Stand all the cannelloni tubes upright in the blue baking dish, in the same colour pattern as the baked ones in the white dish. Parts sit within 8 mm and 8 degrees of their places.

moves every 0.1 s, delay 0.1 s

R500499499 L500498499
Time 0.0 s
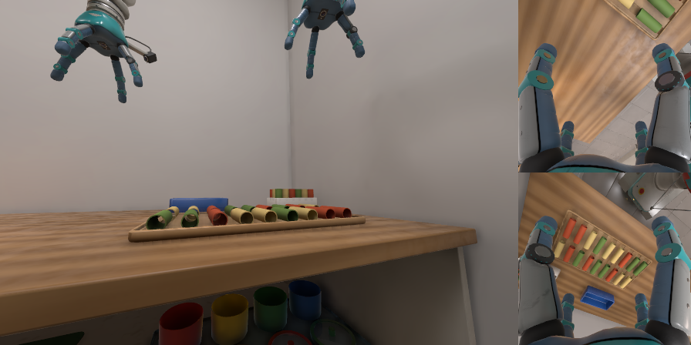C493 R535433322499600500401499488126t500427623i572500623m500572623r428500623e577415275 L422446327500600500599500513126t500573623i573500623m500427623r427500623e415421261 E493493

L500499499
hold
Re503496499 Le498495498
R500499499e505492498 L500499499e497492497
Re506490498 Le496490497
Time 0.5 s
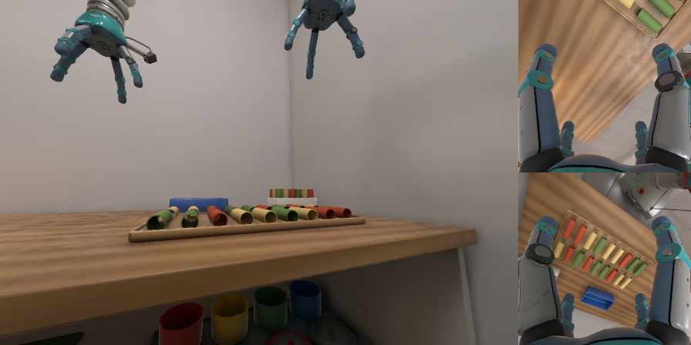C493 R535435322499600500401499488126t500427623i572500623m500572623r428500623e578415274 L422447327500600500599500513126t500573623i573500623m500427623r427500623e414420260 E493493

R500500500e506490499 Le496490497
Re507488498 Le497488496
Re507487498 Le496486496
Re508485498 Le496484496
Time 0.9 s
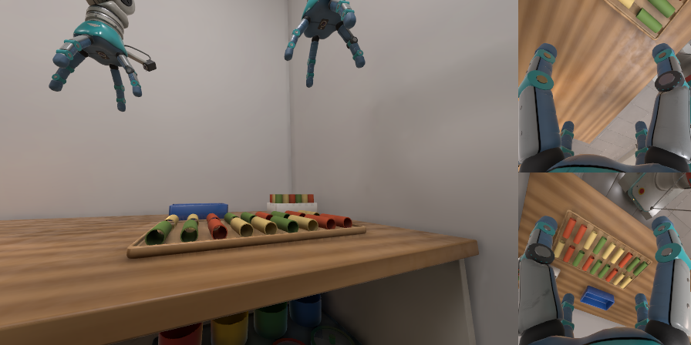C493 R535440322499600500401499488126t500427623i572500623m500572623r428500623e581415273 L422453327500600500599500513126t500573623i573500623m500427623r427500623e413420259 E493493

R501500500e508484498 L500500500e496483496
R501500500e507483498 Le496483496
Re506483498 Le496483497
Re506482498 L500499499e496483497
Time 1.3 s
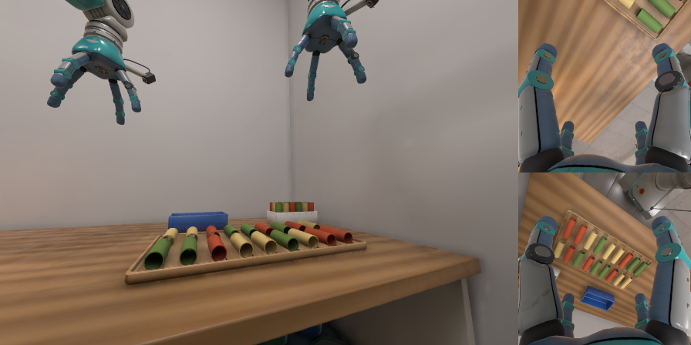C493 R535449322499600500401499488126t500427623i572500623m500572623r428500623e584417273 L422462328500600500599500513126t500573623i573500623m500427623r427500623e411421257 E493493

Re506482498 Le496483497
Re505483499 Le497483498
Re505483499 Le497483498
Re504483500 L500498499e497483499
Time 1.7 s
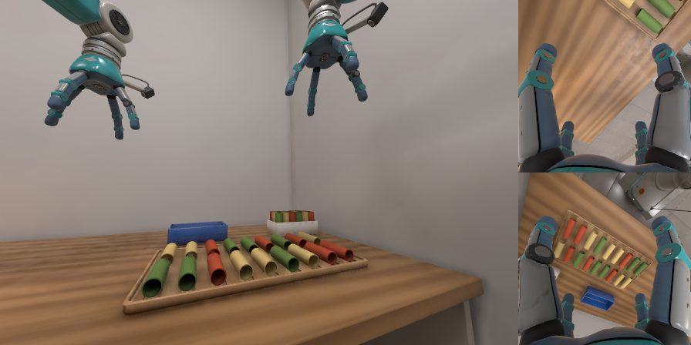C493 R535459322499600500401499488126t500427623i572500623m500572623r428500623e586418272 L422471328500600500599500513126t500573623i573500623m500427623r427500623e410423257 E493493

Re504483500 Le497483499
Re503483500 Le498483499
R500498499e503483500 Le498483500
Re502483500 Le498483500
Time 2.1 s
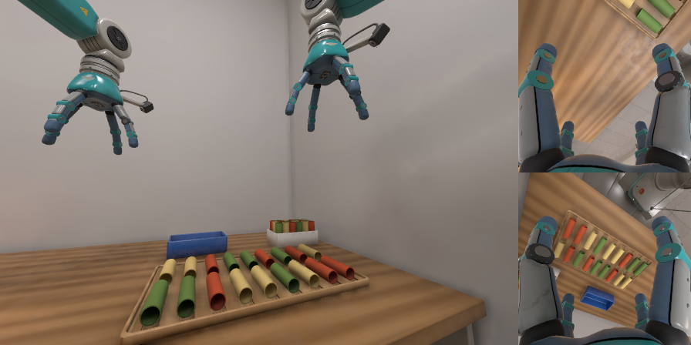C493 R535468323499600499401499488126t500427623i572500623m500572623r428500623e587420273 L422480328500600500599500514126t500573623i573500623m500427623r427500623e409425257 E493493

Re502482500 Le499483500
Re502483501 L500498498e499484501
Re501486501 Le499487501
R501498499e501489501 L500498499e499490501
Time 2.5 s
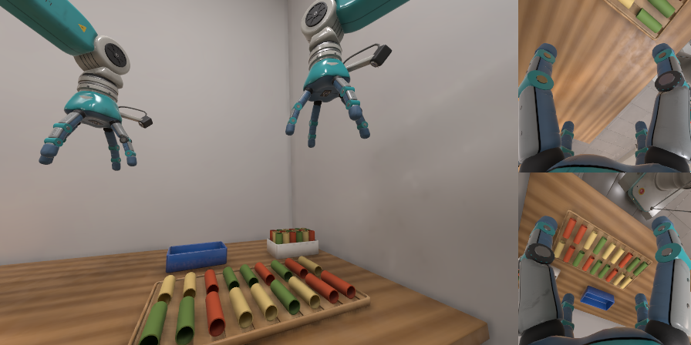C493 R535477323499600500401499488126t500427623i572500623m500572623r428500623e588422273 L422489328500600500599500513126t500573623i573500623m500427623r427500623e409427257 E493493

Re501492500 Le499492501
R500497499
Re500495500 Le500496500
hold
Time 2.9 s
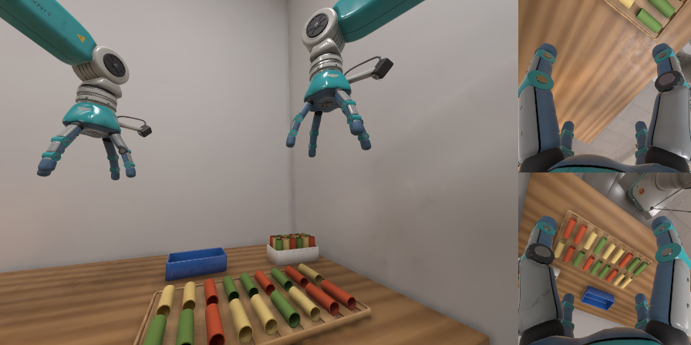C493 R535481323499600500401499488126t500427623i572500623m500572623r428500623e588423273 L422493328500600500599500514126t500573623i573500623m500427623r427500623e408429258 E493493

L501497499
hold
hold
hold
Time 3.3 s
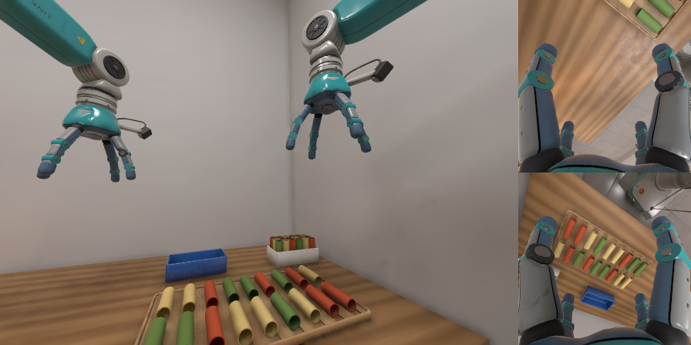C493 R535482323499600499401499488126t500427623i572500623m500572623r428500623e588423273 L422494328500600500599500513126t500573623i573500623m500427623r427500623e409429258 E493493

E500537
hold
hold
hold
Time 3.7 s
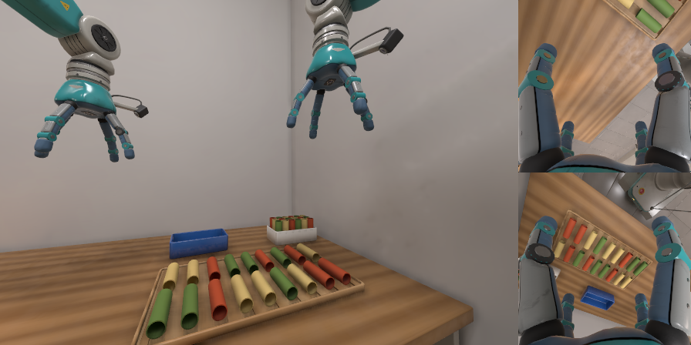C500 R535478321499600500401499488126t500427623i572500623m500572623r428500623e588420272 L422491327500600500599500513126t500573623i573500623m500427623r427500623e409426257 E493499

hold
hold
hold
E511503
E535510
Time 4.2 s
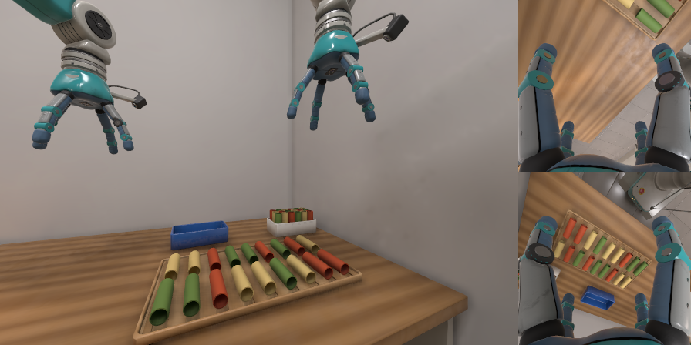C500 R536478321499600500401499489126t500427623i572500623m500572623r428500623e588420271 L423490328500600500599500512126t500573623i573500623m500427623r427500623e409426257 E493500

E568520
E600530
E625537
E637541
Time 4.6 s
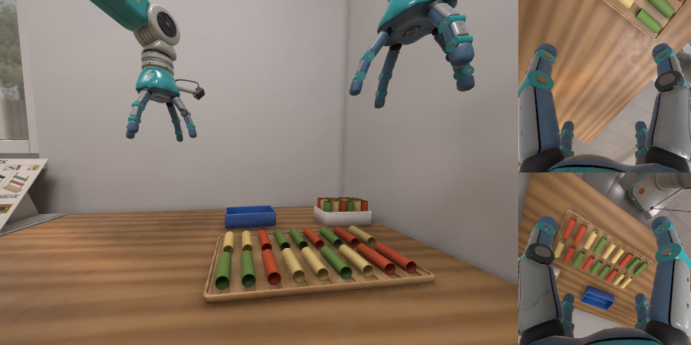C507 R569475301499600500403499526126t500427623i572500623m500572623r428500623e600417236 L466487349500600500597500475126t500573623i573500623m500427623r427500623e428423289 E514507

E635540
E619535
E590526
E554516
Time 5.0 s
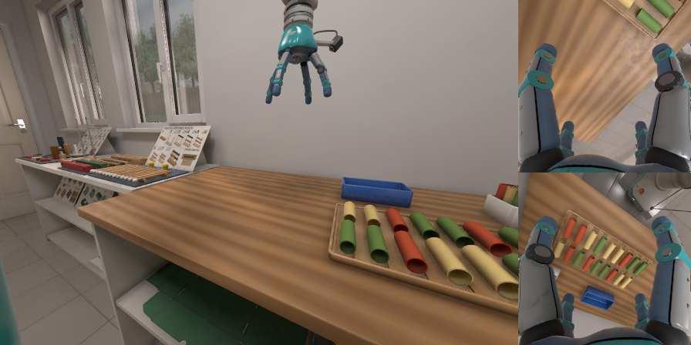C516 R600471256499600500431499572126t500427623i572500623m500572623r428500623e592413183 L537483349500600500570500429126t500573623i573500623m500427623r427500623e472418317 E545516

hold
hold
hold
hold
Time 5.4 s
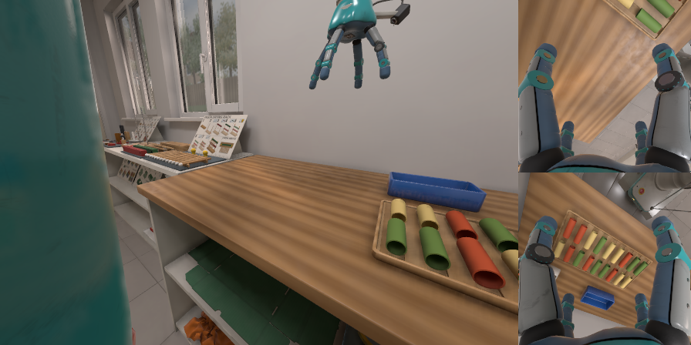C517 R603470247499600500437499578126t500427623i572500623m500572623r428500623e588412176 L548482346500600500564500423126t500573623i573500623m500427623r427500623e481418320 E550517

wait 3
B499500497
B498500492
B496500486
B494500480
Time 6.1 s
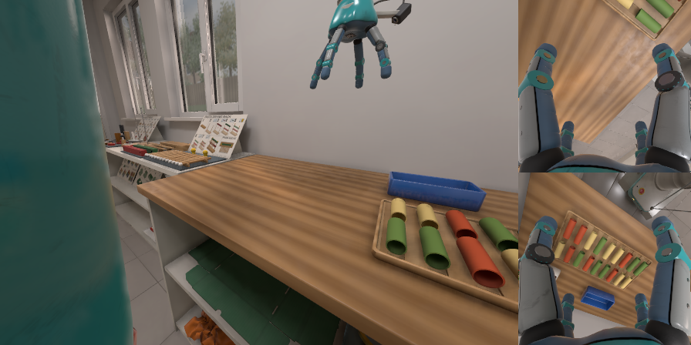C517 R603470247499600500437499578126t500427623i572500623m500572623r428500623e588412174 L548482346500600500564500423126t500573623i573500623m500427623r427500623e481418319 E550517

B492499474
B491498468
R500499499 L500499499 B489497463
B487496457
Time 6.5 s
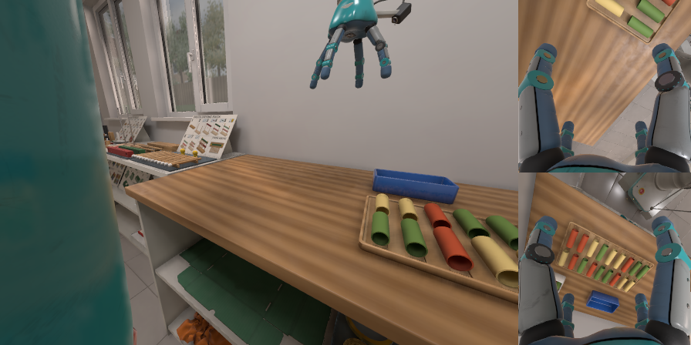C517 R603470247499600501437499578126t500427623i572500623m500572623r428500623e587412174 L548482345500600500564500423126t500573623i573500623m500427623r427500623e481418319 E550517

R499498498 B486495449
L499498499 B485494441
L501498499 B483493433
B482492424
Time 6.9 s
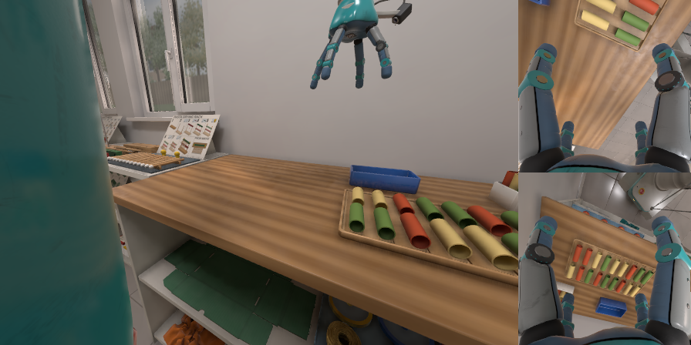C517 R603470246499600500437499578126t500427623i572500623m500572623r428500623e587412173 L548482345500600500564500423126t500573623i573500623m500427623r427500623e482418319 E550517

R499499499 B482492414
R500499498 L500499499 B481490407
L501499499500501500500 B480489403
B480487400
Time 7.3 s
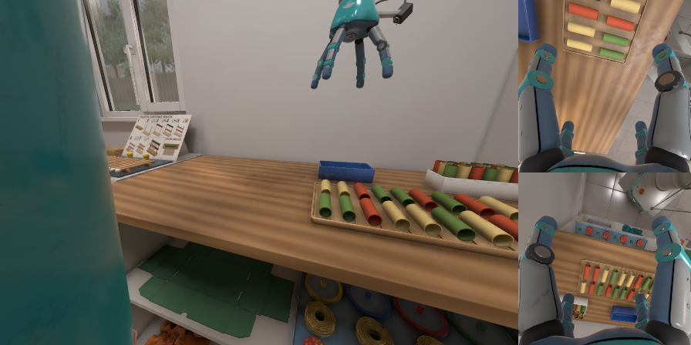C517 R603470246499600501437499578126t500427623i572500623m500572623r428500623e587412172 L548482345500600500564500423126t500573623i573500623m500427623r427500623e483418319 E550517

B479485399
B478484395
B478482393
L500499500 B476480391
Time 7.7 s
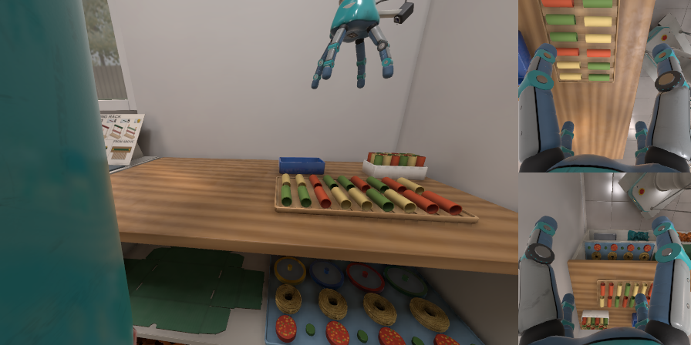C517 R603470246499600501437499578126t500427623i572500623m500572623r428500623e587412171 L548482345500600500563500422126t500573623i573500623m500427623r427500623e484418319 E550517

B475478390
R499498499 B475476390
B475473389
B474471387
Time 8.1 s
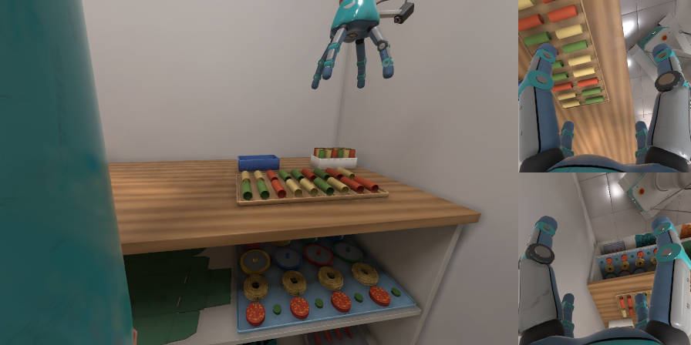C517 R603470246499600501437499578126t500427623i572500623m500572623r428500623e587412171 L549482345500600500563500422126t500573623i573500623m500427623r427500623e484418320 E550517

L500499499 B473469386
R500499499 B474466387
B474464389
B473462390
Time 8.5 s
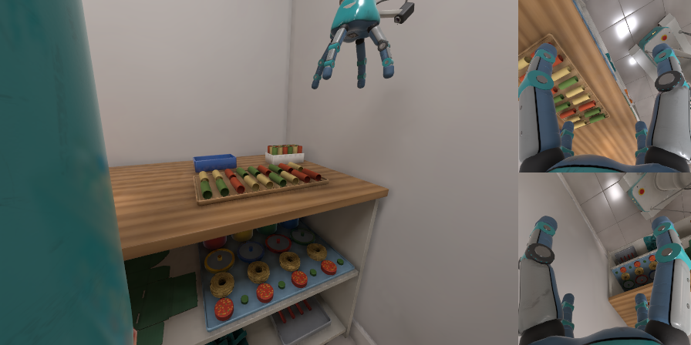C517 R603470246499600501437499578126t500427623i572500623m500572623r428500623e587412171 L549482345500600500563500422126t500573623i573500623m500427623r427500623e484418320 E550517

B473460390
B474456395
B474454396
L500499500 B475453397
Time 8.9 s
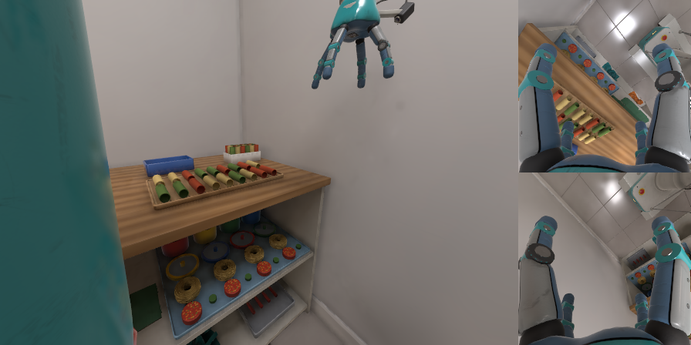C517 R603470246499600500437499578126t500427623i572500623m500572623r428500623e587412172 L549482345500600500563500422126t500573623i573500623m500427623r427500623e484418320 E550517

B476450401
B476448404
B479445409
B482443413
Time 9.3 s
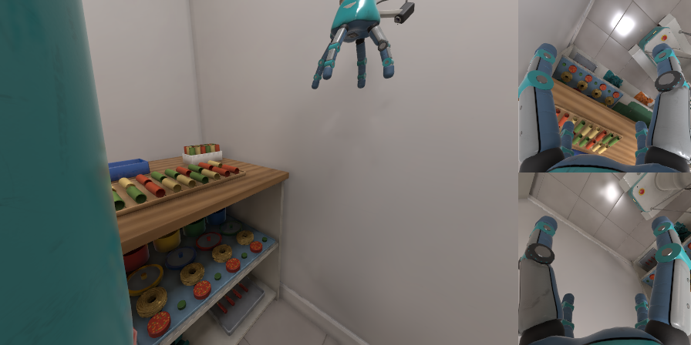C517 R603470246499600501437499578126t500427623i572500623m500572623r428500623e587412172 L549482345500600500563500422126t500573623i573500623m500427623r427500623e483418319 E550517

B485441416
B489440420
B491438424
B492437427
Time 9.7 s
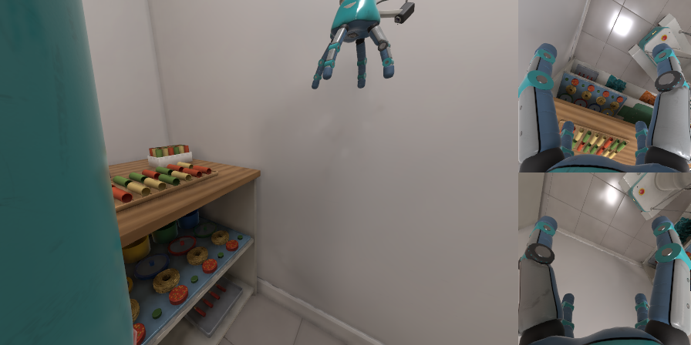C517 R603470246499600501437499578126t500427623i572500623m500572623r428500623e588412173 L549482345500600500563500422126t500573623i573500623m500427623r427500623e483418320 E550517

B494436433
B496435440
R500499501 B497434444
L499499500 B498433449
